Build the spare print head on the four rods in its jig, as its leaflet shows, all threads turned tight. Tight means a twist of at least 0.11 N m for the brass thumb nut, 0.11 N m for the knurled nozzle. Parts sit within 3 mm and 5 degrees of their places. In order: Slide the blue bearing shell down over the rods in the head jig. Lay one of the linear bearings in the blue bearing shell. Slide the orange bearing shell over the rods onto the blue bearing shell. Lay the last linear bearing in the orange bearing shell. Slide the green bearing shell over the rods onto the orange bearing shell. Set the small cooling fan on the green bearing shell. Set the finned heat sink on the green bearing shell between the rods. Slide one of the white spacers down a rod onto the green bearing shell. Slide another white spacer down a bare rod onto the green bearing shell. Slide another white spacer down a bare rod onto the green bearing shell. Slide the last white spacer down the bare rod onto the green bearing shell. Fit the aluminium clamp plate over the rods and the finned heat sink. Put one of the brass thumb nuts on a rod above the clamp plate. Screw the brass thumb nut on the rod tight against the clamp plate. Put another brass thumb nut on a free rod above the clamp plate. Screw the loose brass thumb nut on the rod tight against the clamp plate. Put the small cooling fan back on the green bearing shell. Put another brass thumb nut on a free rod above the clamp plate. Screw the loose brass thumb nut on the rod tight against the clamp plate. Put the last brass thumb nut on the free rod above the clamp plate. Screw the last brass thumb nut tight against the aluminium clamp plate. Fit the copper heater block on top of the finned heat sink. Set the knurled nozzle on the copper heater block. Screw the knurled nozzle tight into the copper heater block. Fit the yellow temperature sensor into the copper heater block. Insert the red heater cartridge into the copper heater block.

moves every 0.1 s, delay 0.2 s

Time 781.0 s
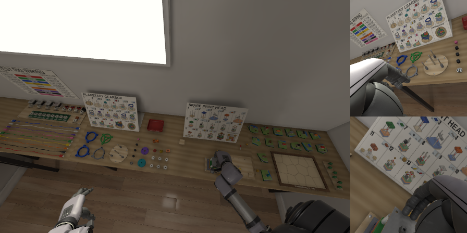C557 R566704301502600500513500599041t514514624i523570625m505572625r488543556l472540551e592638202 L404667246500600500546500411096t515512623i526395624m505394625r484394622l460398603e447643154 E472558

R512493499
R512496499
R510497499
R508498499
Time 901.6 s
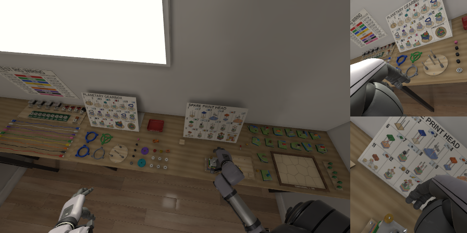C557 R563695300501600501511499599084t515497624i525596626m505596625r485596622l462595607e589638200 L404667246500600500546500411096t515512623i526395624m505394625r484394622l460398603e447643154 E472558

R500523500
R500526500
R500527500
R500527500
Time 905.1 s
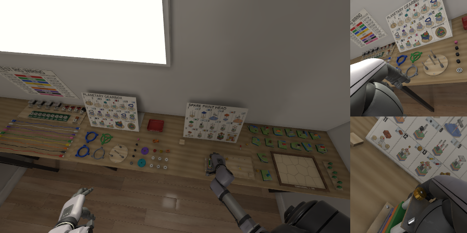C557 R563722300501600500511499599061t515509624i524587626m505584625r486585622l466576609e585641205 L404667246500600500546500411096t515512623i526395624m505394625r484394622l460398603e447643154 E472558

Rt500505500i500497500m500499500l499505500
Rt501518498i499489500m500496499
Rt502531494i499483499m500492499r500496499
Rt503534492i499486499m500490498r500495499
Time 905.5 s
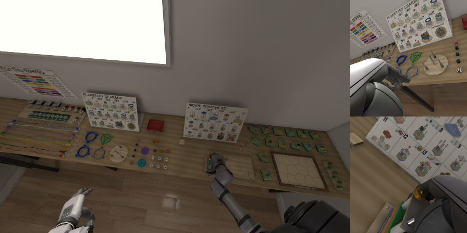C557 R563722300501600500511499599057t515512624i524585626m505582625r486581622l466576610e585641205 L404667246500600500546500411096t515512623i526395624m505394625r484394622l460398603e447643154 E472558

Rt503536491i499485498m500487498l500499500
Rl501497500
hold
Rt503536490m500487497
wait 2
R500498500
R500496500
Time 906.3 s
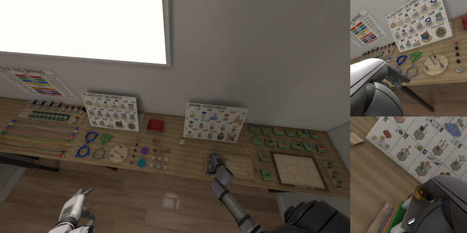C557 R563722300501600500511500599052t515514624i524581626m505581625r486581621l466576609e585641205 L404667246500600500546500411096t515512623i526395624m505394625r484394622l460398603e447643154 E472558

R500495500
R500495500
R500496500
R500497501
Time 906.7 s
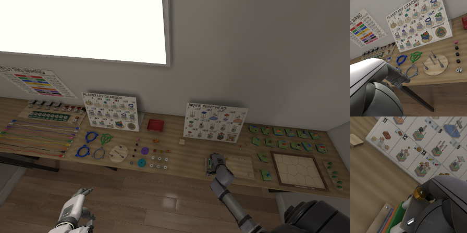C557 R563720300501600500511500599052t515514624i524581626m505581625r486581621l466576609e585641205 L404667246500600500546500411096t515512623i526395624m505394625r484394622l460398603e447643154 E472558

hold
R500498501
R500498500
hold
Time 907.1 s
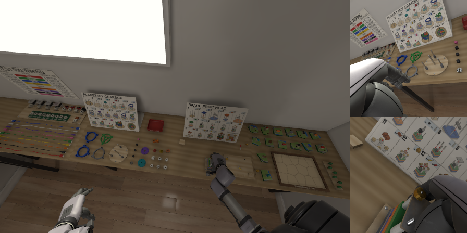C557 R563720300501600500511500599052t515514624i524581626m505581625r486581621l466576609e585641205 L404667246500600500546500411096t515512623i526395624m505394625r484394622l460398603e447643154 E472558

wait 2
R502500500
R503501499499501500500
R505502499
R504502500499501500500
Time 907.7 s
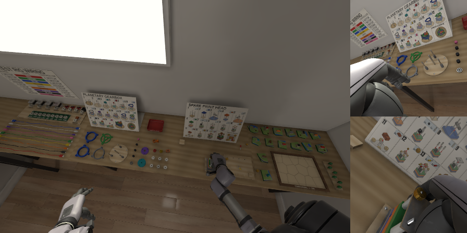C557 R563719300501600500511499599052t515514624i524581626m505581625r486581621l466576609e585641204 L404667246500600500546500411096t515512623i526395624m505394625r484394622l460398603e447643154 E472558

R504502499
R502501500
hold
hold
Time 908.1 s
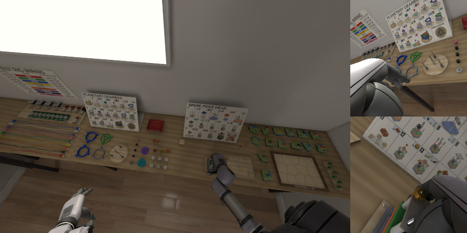C557 R565721300501600499512501599052t515514624i524581626m505581625r486581621l466576609e587641205 L404667246500600500546500411096t515512623i526395624m505394625r484394622l460398603e447643154 E472558

R500499500
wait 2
R500500500
R500501500
R500502500
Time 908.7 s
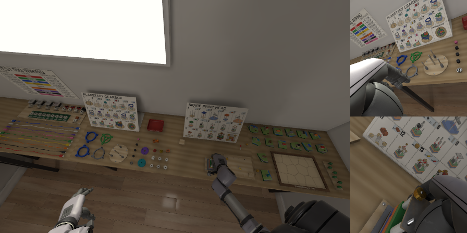C557 R565721300501600499512501599052t515514624i524581626m505581625r486581621l466576609e587641205 L404667246500600500546500411096t515512623i526395624m505394625r484394622l460398603e447643154 E472558

R500503500
R500503500
R500499500
hold
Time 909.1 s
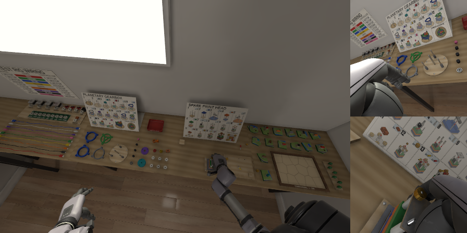C557 R565722300501600499512501599052t515514624i524581626m505581625r486581621l466576609e587641205 L404667246500600500546500411096t515512623i526395624m505394625r484394622l460398603e447643154 E472558

hold
hold
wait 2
R500500500t503526495i500490499m500491498r500496500
Rt501508500i500497500m500497500r500499500
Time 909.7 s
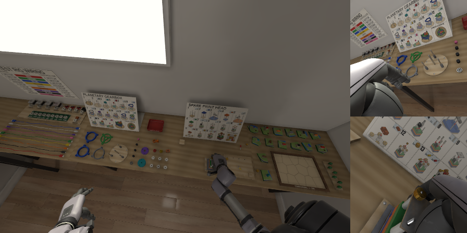C557 R565722300501600499512501599052t515514624i524581626m505581625r486581621l466576609e587641205 L404667246500600500546500411096t515512623i526395624m505394625r484394622l460398603e447643154 E472558

R500499500t500499500i500501500m500501500r500501500
Rl500501500
Ri500501500m500501500r500501500l500502500
Rt499500500i500501500m500501500r500502500
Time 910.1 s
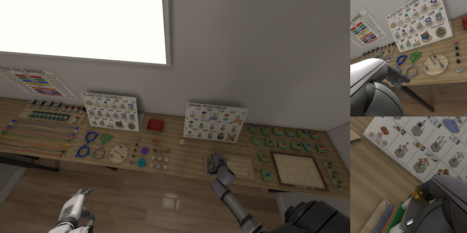C557 R565722300501600499512501599055t515512625i524582626m505582626r486581622l466576609e587641205 L404667246500600500546500411096t515512623i526395624m505394625r484394622l460398603e447643154 E472558

Rt500498500i500503500m500503500r500504500l499504500
Rt500493499i501506500m500506500r499507500l499506500
Rt500490499i501509500m500509500r499509500l498510500
Rt500491500i501509500m500509500r499509500l498510499
Rt500496501i500505500m500505500r500505500
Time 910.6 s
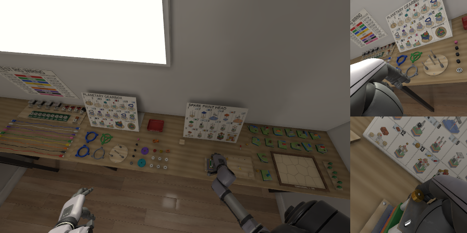C557 R565722300501600499512501599066t515507624i524588626m505587626r486588622l464583610e587641205 L404667246500600500546500411096t515512623i526395624m505394625r484394622l460398603e447643154 E472558

Ri500501500m500501500r500501500
Rt500501500i500498500m500499500r500498500
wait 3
R500498500
R500487500
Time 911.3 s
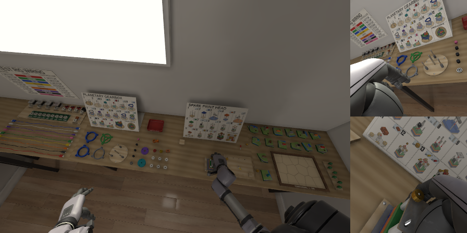C557 R565722300501600499512501599076t515501624i525592626m505593626r485593622l463591609e587641205 L404667246500600500546500411096t515512623i526395624m505394625r484394622l460398603e447643154 E472558

R500475500
R500465500
R500460500
R500462500499500500500
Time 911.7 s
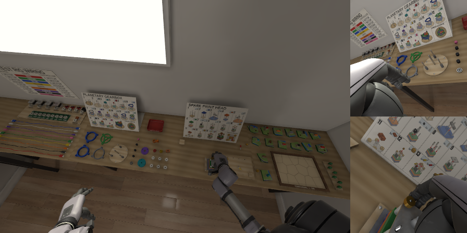C557 R565714300501600499512501599076t515501624i525592626m505593626r485593622l463591609e588640204 L404667246500600500546500411096t515512623i526395624m505394625r484394622l460398603e447643154 E472558

R500467500
R500475500
R500482500
R500491500
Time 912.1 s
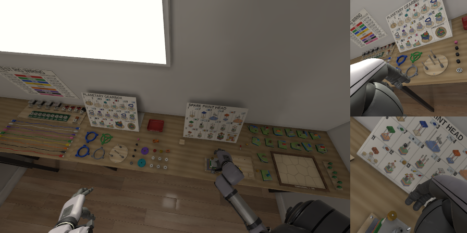C557 R565699300501600498512501599076t515501624i525592626m505593626r485593622l463591609e591637201 L404667246500600500546500411096t515512623i526395624m505394625r484394622l460398603e447643154 E472558

hold
R500500500
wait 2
Rt500499500i500502500r500499500
Rt500494500i501506500m500504500r501483497l501494502
